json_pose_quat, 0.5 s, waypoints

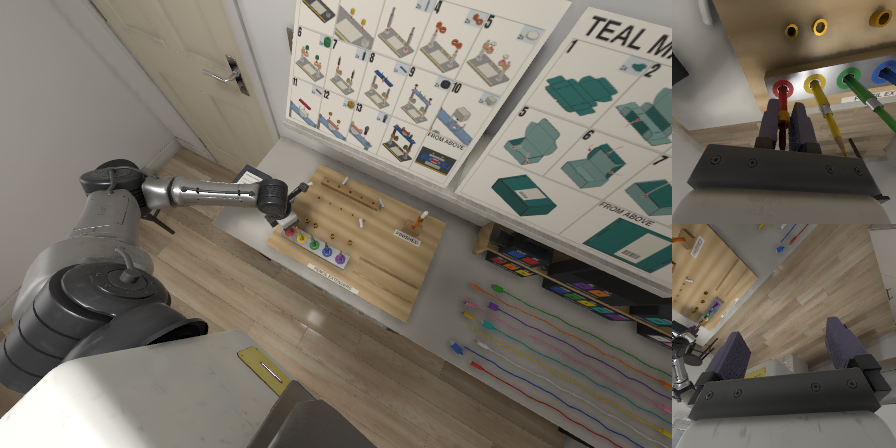R 300 -330 595, 0 0 -100, -39 -92 0, 94. L 326 326 128, 0 0 -100, -23 -97 0, 16. Base. Head 37 69. Camera 205 34 813, 29 22 -93, 60 -80 0
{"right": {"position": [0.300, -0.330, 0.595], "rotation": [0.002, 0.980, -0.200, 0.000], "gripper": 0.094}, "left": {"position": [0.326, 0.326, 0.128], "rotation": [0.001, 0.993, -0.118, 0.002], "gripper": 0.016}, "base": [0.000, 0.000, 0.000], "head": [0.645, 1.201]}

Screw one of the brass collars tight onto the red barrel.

{"right": {"position": [0.300, -0.330, 0.597], "rotation": [0.001, 0.980, -0.197, 0.001]}, "left": {"position": [0.320, 0.320, 0.127], "rotation": [0.001, 0.773, -0.634, 0.004], "gripper": 0.000}, "base": [0.000, 0.000, -0.001]}
